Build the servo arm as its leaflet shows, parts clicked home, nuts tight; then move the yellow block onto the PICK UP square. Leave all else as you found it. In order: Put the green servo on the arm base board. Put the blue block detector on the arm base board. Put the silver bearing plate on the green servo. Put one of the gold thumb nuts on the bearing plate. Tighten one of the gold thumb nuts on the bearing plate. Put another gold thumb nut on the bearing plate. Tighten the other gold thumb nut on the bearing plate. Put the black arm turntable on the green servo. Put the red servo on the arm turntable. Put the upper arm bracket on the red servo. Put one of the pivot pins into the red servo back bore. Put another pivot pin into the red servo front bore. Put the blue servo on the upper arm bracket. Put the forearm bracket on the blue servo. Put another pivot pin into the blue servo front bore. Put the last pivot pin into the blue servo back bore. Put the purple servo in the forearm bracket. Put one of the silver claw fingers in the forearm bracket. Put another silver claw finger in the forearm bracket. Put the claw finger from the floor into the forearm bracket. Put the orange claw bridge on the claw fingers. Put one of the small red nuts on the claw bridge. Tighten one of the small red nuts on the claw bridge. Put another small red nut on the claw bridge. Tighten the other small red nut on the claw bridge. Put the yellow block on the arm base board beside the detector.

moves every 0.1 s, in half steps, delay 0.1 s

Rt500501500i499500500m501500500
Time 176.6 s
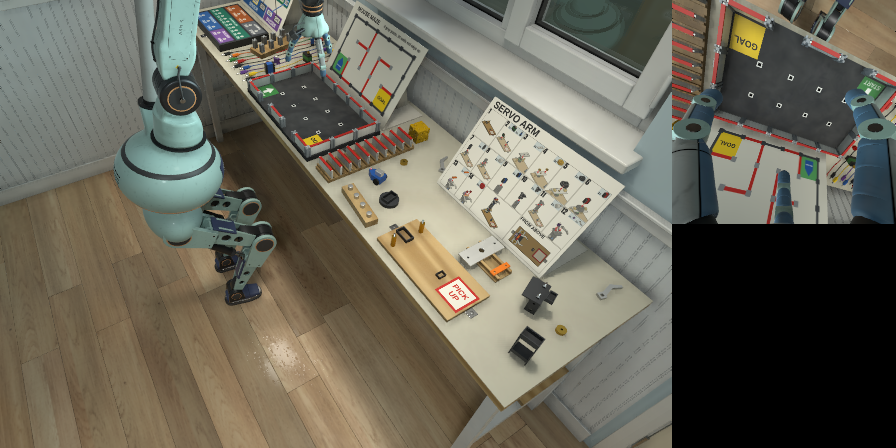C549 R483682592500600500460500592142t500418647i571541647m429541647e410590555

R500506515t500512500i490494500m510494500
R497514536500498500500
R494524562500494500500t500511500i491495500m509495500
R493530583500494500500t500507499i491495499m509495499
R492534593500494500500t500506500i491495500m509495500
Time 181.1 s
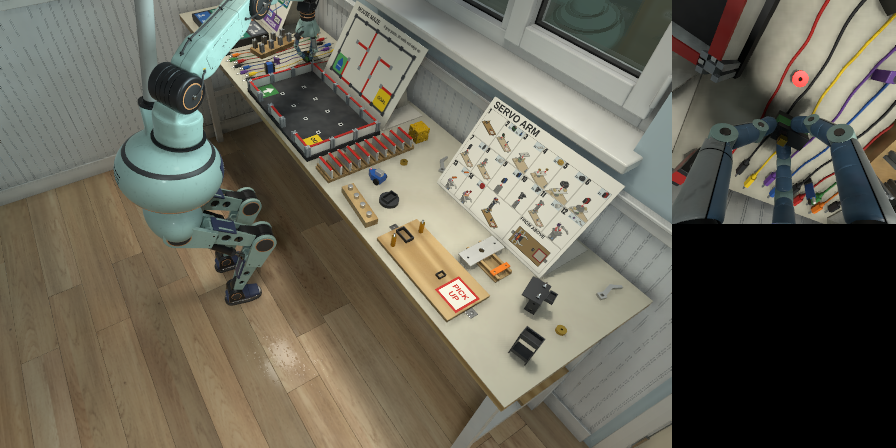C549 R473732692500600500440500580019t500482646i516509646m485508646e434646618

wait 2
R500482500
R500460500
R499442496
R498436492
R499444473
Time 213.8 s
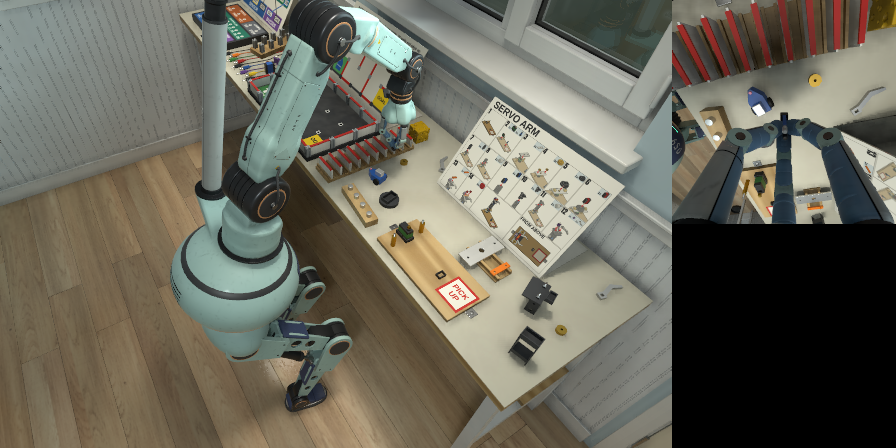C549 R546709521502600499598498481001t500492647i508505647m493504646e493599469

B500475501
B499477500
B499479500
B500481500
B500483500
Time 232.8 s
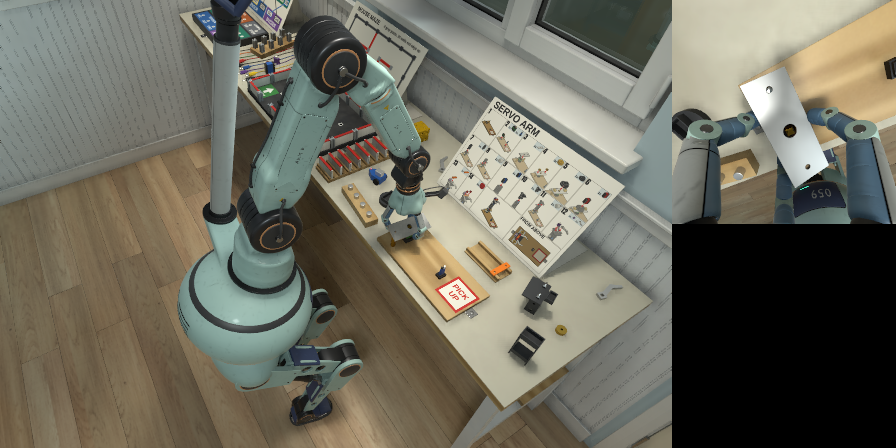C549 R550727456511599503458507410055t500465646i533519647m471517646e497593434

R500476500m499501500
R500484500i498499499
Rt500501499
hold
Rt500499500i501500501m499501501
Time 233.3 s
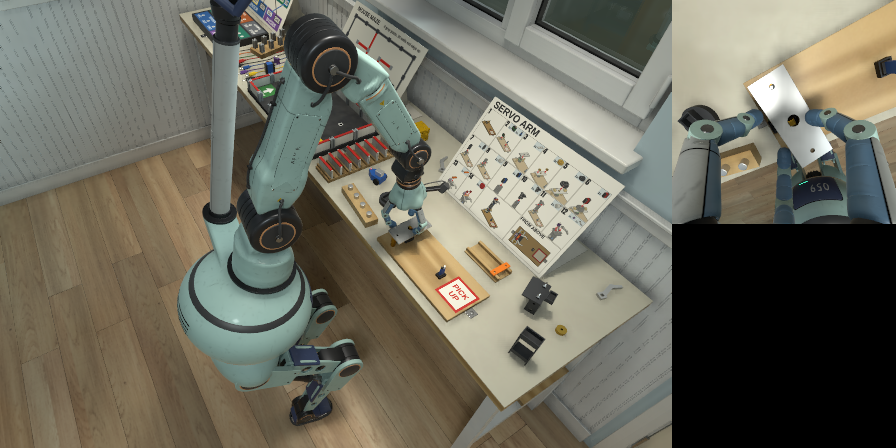C549 R549722456511599503458507410055t500465647i531518646m470518646e493591432

hold
Rm499500500
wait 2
Rt500489500i509506500m490506500
Rt500486500i511507500m488507500
Rt500488500
hold
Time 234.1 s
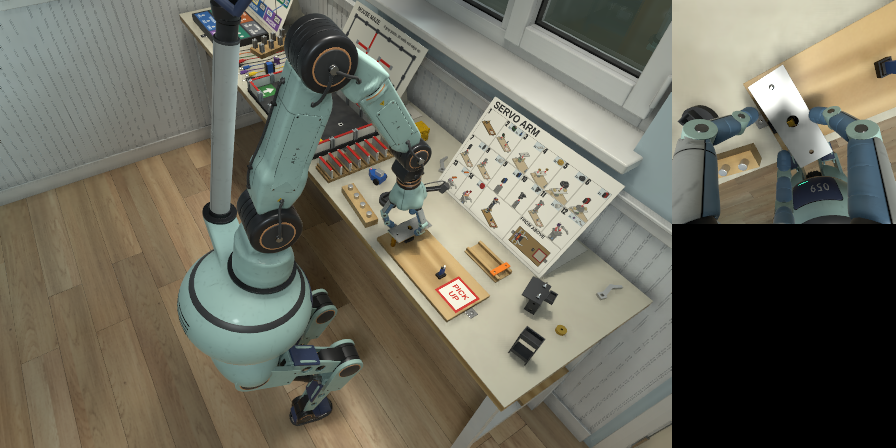C549 R550722456511599503458507410072t500456647i538522647m462522647e493591432

hold
hold
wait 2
R502502499499498504500
R504504499499498513500
R506508498497498519500
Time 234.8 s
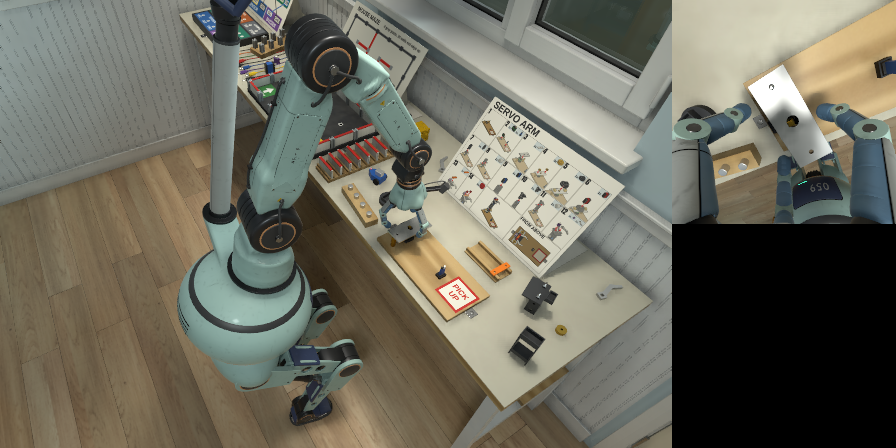C549 R550722456510599503458507409083t500450647i543525647m457525646e494592432

R506508498498498521500
R506508498498498521500
R506506498498496521500
R504506499498498515500
hold
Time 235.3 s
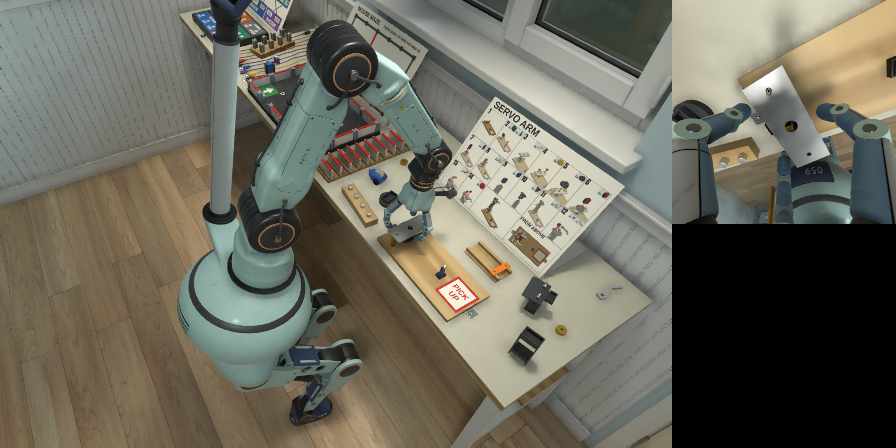C549 R551724455491600500460496408083t500450647i543525647m457525646e503596435

R499500498501500502500
hold
hold
hold
Rt500512500i490494500m510494500
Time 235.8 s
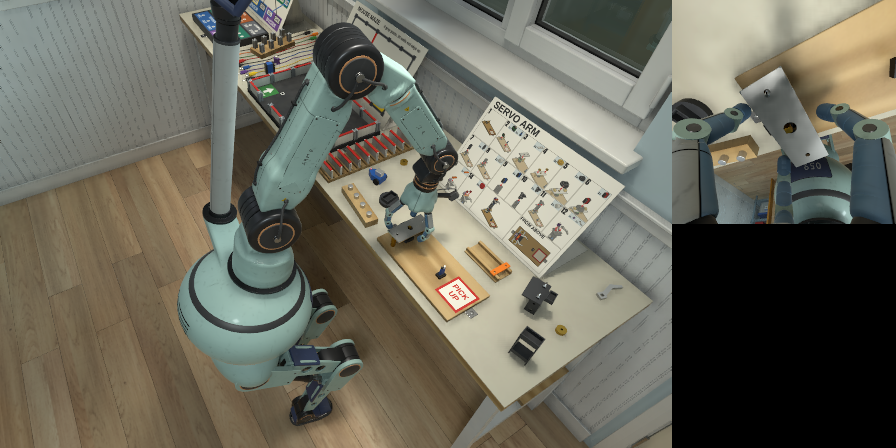C549 R551725455488599500460495408083t500450647i543525647m457525646e505596436

R501500498
Rt500512500i490494500m510494500
Rt500503499i496498499m504498499
Rt500506499i493496498m506497499
R502500499498500501500t500506498
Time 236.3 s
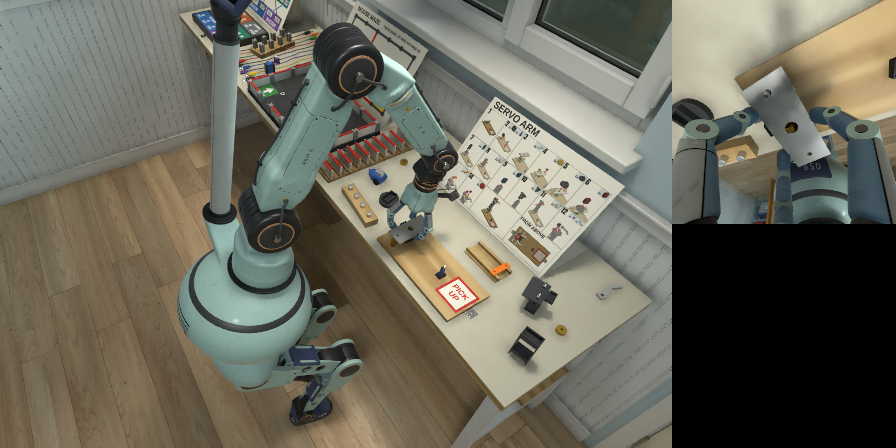C549 R551725455488599500460495408065t500459647i535521647m466519646e505596435

R500500500496502499500t500507499i492495498m507497499
R501498502496504499500i492495498
R501498502495506497500
R500500500495506497500
R498498501495506497500
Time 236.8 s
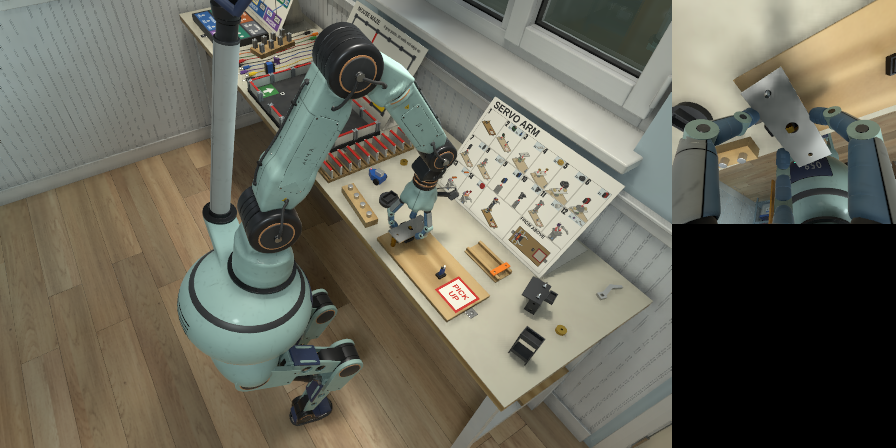C549 R551725455489599496458492410061t500461647i535520647m469517646e505596436

R499498502496506499500
R501498502496506499500
R501500502495506497500
R500500500
hold
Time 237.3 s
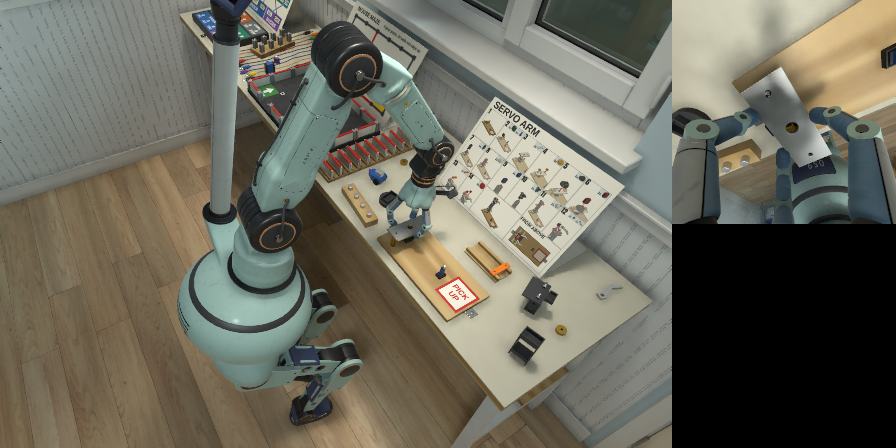C549 R550725456490599493454489412061t500461647i535520647m469517646e504596437

R501498498500502500500
hold
hold
R501500502500504500500
R499500502500506500500
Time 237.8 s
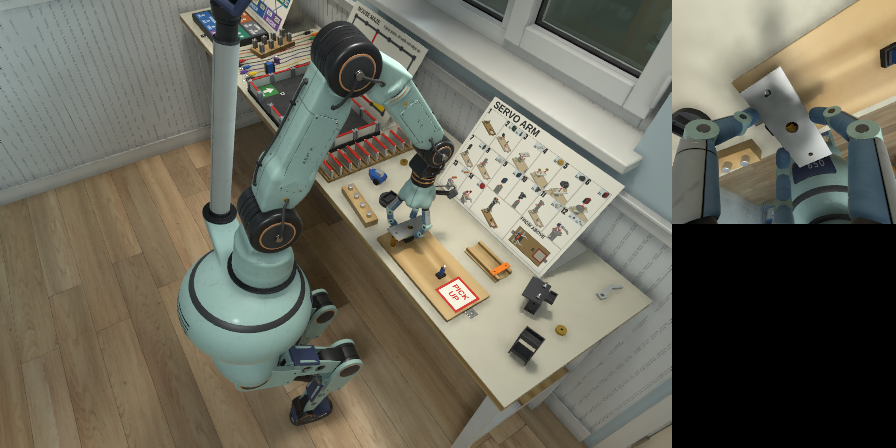C549 R550724456490599493453489412061t500460647i535520647m469516646e504596437

R499500502
hold
hold
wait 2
R501500502499502498500
R499500502498504499500
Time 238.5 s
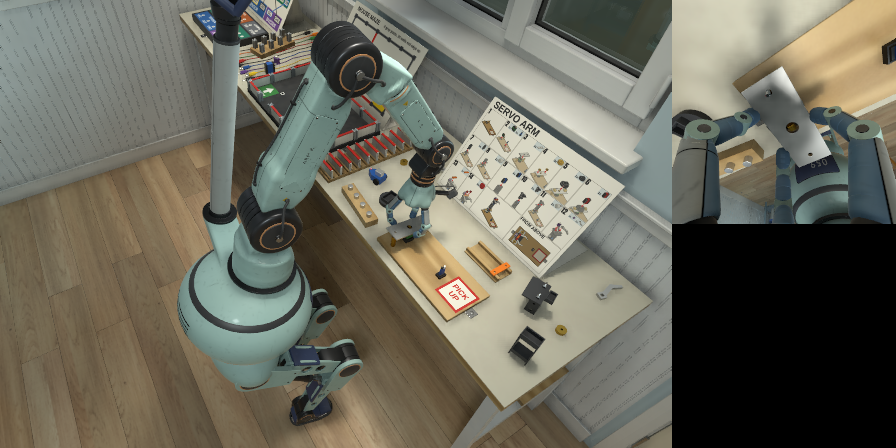C549 R550724456490599493451489413061t500461647i535521647m469516646e504596437

hold
R500500500500500500500
R500500500501500498500
R500502500503500495500
R498502501503500495500
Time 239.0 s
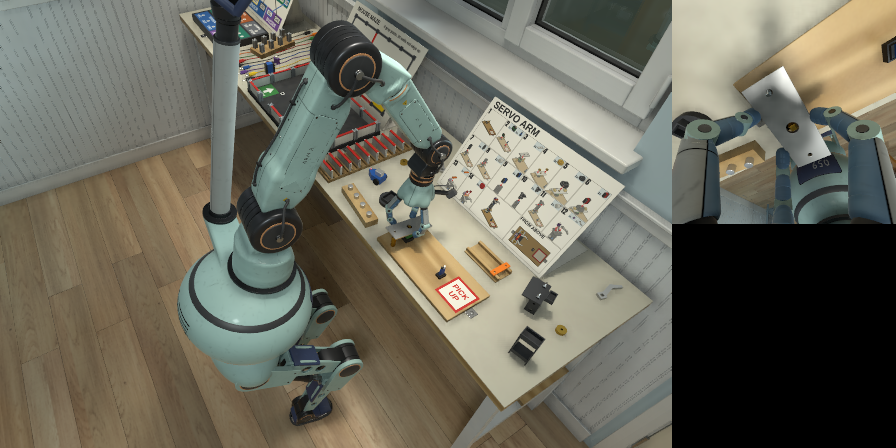C549 R550725457492599493450490414060t500462647i535521647m469516646e504596437

R498502499503500495500
R499502498503500495500
R499502498503500495500
R498504499505500495500
R498506499504500493500
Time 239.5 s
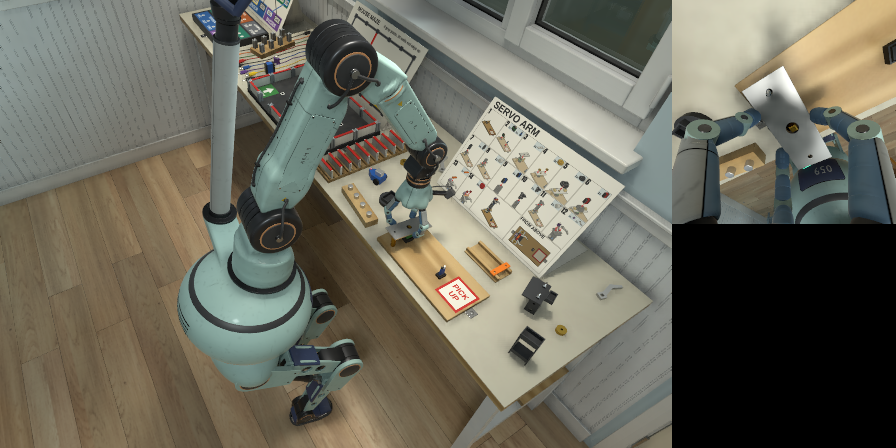C549 R550725457496600496450495414060t500462647i535521647m469515646e502595436

R499508498504500493500
R499508498504500493500
hold
Rt500507498i491495498m504499499
Rt500507498i494496499m504498499
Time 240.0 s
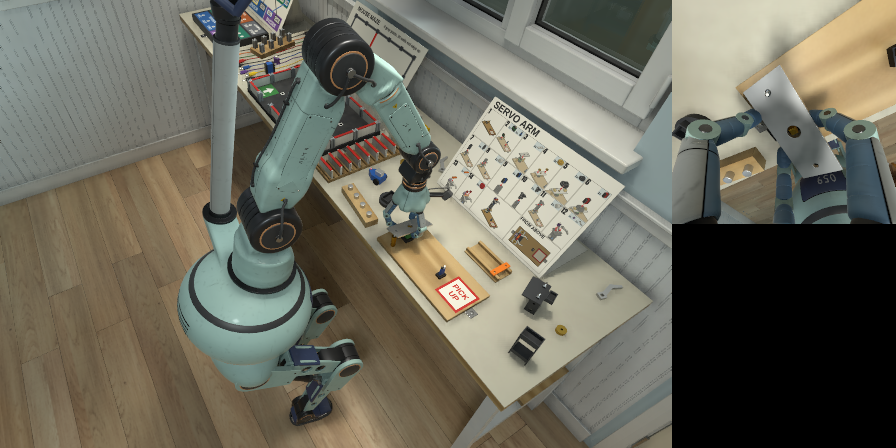C549 R550727457502600499450500414052t500464646i529517645m472516645e500594435

R500498500t500506499
Rt500504500i498499500m501500500
Rt500503500i499500501m499501501
Rt500502500i500500501m497501501
Rt500501500i501500501m497501501
